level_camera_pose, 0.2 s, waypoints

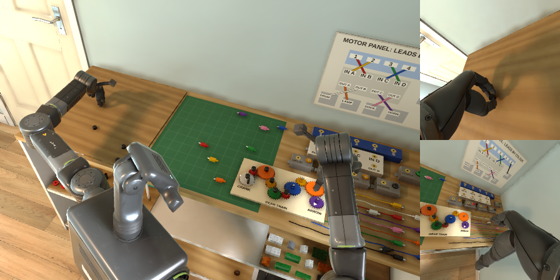R 361 734 582, 0 100 0, 75 0 66, 96, tips 15 -12 123, 21 106 124, 4 106 125, -13 107 122, -28 104 102. L -460 1022 1206, 0 100 0, 13 0 -99, 11, tips 15 -33 124, 24 -58 125, 7 -60 125, -10 -42 56, -22 -41 51. Base. Camera 1058, 3 72 69, 100 -4 0
R590684395500600500575500566096t500500500i500500500m500500500r500500500l500500500 L385756551500600500513500401011t500500500i500500500m500500500r500500500l500500500 B500500500

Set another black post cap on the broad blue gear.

R590683395500600500575500566096 L390745549500600500508500400000t500493498i499503499m500503499
